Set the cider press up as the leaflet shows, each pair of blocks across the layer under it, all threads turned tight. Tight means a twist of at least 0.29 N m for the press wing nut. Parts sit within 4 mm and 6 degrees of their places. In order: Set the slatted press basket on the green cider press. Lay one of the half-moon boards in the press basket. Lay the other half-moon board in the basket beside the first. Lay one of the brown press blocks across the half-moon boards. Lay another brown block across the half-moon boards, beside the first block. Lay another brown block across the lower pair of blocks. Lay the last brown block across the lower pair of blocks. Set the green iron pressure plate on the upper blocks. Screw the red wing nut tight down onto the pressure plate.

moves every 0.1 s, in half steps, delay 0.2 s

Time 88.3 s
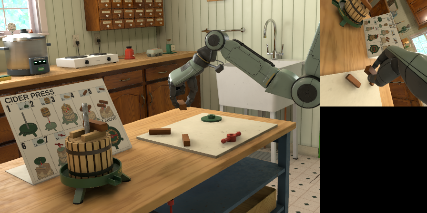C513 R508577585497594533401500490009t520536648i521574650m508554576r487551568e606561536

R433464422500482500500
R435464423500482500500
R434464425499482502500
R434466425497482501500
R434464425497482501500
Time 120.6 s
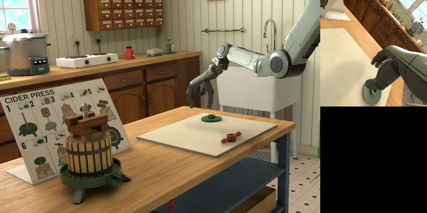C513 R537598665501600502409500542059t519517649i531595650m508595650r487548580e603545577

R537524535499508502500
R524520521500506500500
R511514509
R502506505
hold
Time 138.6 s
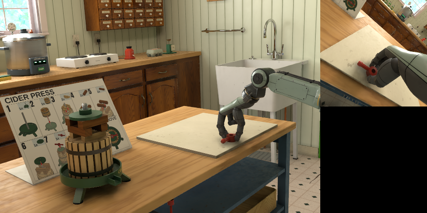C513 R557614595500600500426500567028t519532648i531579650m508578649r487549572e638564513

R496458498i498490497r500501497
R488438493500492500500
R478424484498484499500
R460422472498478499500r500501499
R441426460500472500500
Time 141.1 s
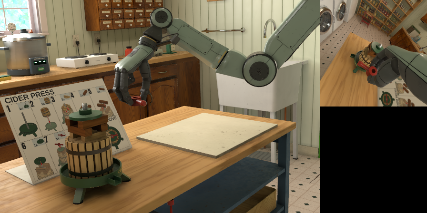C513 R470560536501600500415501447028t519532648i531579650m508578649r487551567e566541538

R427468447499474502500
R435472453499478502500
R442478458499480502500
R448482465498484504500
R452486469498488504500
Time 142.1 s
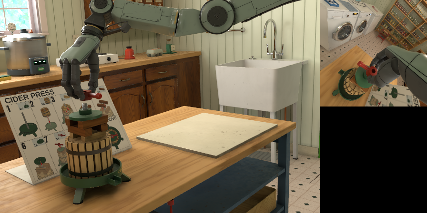C513 R437550514501600500441500419028t519532648i531579650m508578649r487551567e536501533

hold
hold
R500500500
R502502501499498502500
R501504503
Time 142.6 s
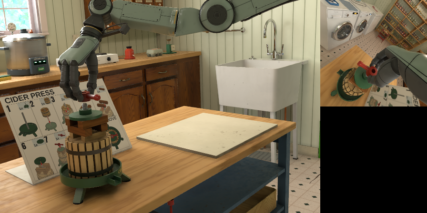C513 R437551514500600500441500419028t519532648i531579650m508578649r487551567e536501533

R499506502t503519495m499492497
R500506500
R501508498
R501508498
R500506500
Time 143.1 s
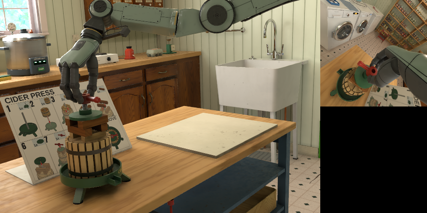C513 R437553514499600500442500418028t520532648i531579650m508578649r487551567e536502533

R502506501
hold
hold
R500504500500518500500
R500504500500536500500
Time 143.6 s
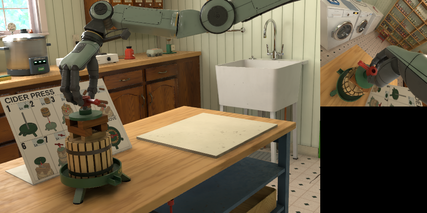C513 R437554514499600500442499419028t520532648i531579650m507578649r487551567e536502533

R502504501500544500500
R500504500498554499500
R501504498498564499500
R501504498500568500500
R501506498500568500500
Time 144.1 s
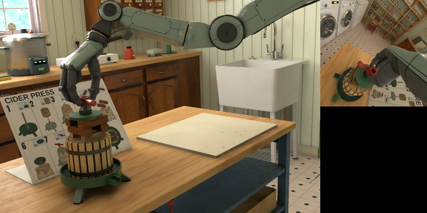C513 R437554514499600499419499442027t520532648i531579650m507578649r487551567e543516530

R501506498500570500500
R499504497500570500500
R498504499501572498500
R498504499503574499500
R499504497502574501500
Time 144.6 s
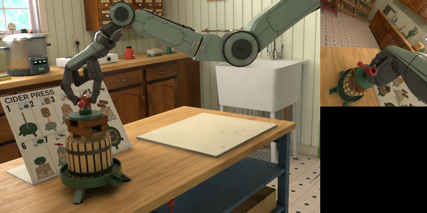C513 R437554514499600499400499503027t519532648i531579650m507578649r487551567e549525521

R499504497500572500500
R498504499501570498500
R498504499503546499500
R498504499502518501500
hold
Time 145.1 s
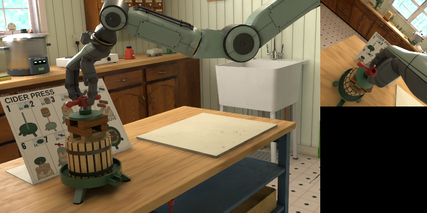C513 R437555514499600499424500565027t519532648i531579649m507578649r487551567e546519511

hold
Rt502515496i499492498m500495498
Rt501506499i500497499m500498499
Rt500499500i500501500m500501500
R498502499502500501500
R499500497510500507500i500501500m500501500
R502496494520500515500t501500500i500501500m500501500
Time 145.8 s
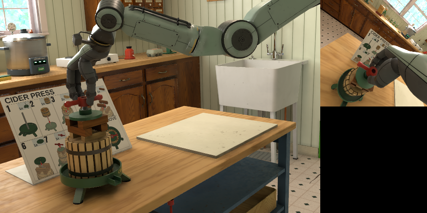C513 R437555514499600499430499571029t518531649i531579649m507578649r487551567e545518509

R505494493526500522500t501499500i500503500m500503500
R505492493527500524500t501495500i500507500m500507500r500499503
R507492494526500526500t501491500i500510501m500510501r500498507
R505494493524500525500t501489500i500512501m501512501r500497509
R492498488515498515500t500490500i500511500m501512501r500498508
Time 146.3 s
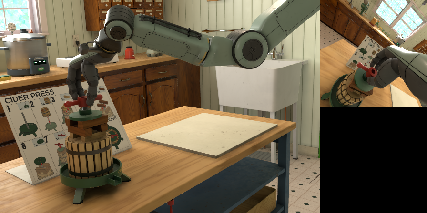C513 R437553514484597517431477569036t519527649i531583649m507582649r487551568e551526505

R475498481t500494500r500499505
R454500485500496500500r500500503
R438500493500492500500
R434500518500492500500r500500501
R441500542499492502500r500500501
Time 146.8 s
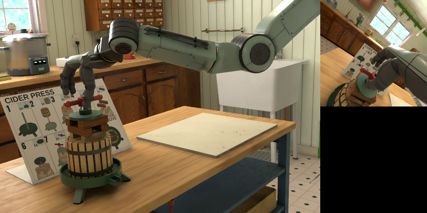C513 R432552511473592527434461564063t519515649i531597650m508597650r487548578e552526501

R464498565499492502500
R490500576499492502500t501503500
R517500568499492502500
R541500552500492500500t499503500
R562502528500492500500
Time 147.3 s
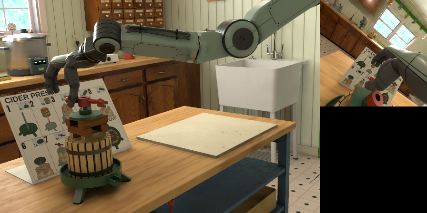C513 R420552523471592526429461559066t520513649i531597650m508598650r487548580e545518508

R574504505500492500500
R571506476500490500500t497498499
R555506447501490498500
R528506429501492498500t498496500
R497504420501492498500t499495500
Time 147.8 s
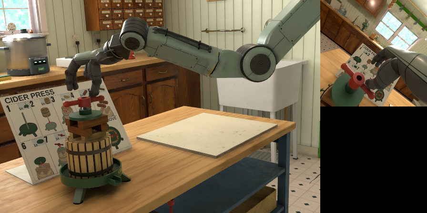C513 R435552527468592522425461553060t520518649i531597650m508598650r487548580e560537513

R466504431501492498500
R441500449500492500500t501496500
R428500480500492500500t502499500
R425498512497492501500t503501501
R441498542497490501500t503503501
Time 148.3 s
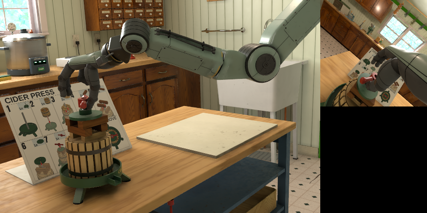C513 R431553510467592521421461547067t516512648i531597650m508598650r487548580e557533506

R464498565499490502500t503504501
R493500573499492502500t502505500
R524500573499492502500t500505500
R552502557500490500500
R574504531500490500500t496499500
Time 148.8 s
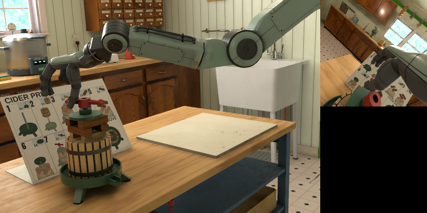C513 R418553520466592518417462541065t523514649i531597650m508598650r487548580e549525513

R577504498500492500500t496498499
R569506466500492500500t496497499
R545506439500492500500t497496499
R518506425501492498500t498495500
R486504425501492498500t500495500
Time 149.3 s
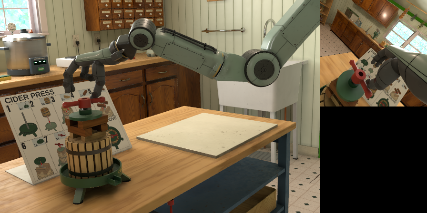C513 R435553524464592514414461534060t519518648i531597650m508598650r487548580e564541517

R455502436500492500500t501496501
R436500462500492500500t503498501
R425498492500490500500t503501501
R433498526500490500500t503503500
R447498554497492501500t503505500
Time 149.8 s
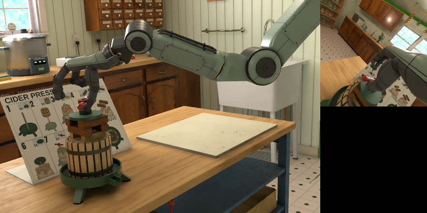C513 R429554507464592512412462527069t517510649i531597650m508598650r487548580e559536511

R475498570497492501500t502505500
R507498577499492502500t500505500
R539502566499492502500t498503500
R564504549499490502500t496500499
R575504518500490500500
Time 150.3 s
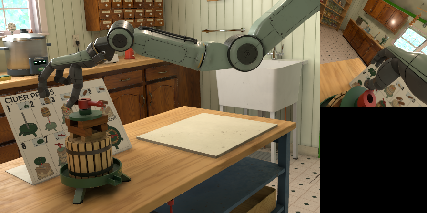C513 R418553520463592509410462520062t523516649i531597650m508598650r487548580e552529518

R575506486500492500500t496497500
R561506454501492498500t497496500
R538506431501492498500t498495500
R506504424500492500500t500495500
R474502428500490500500
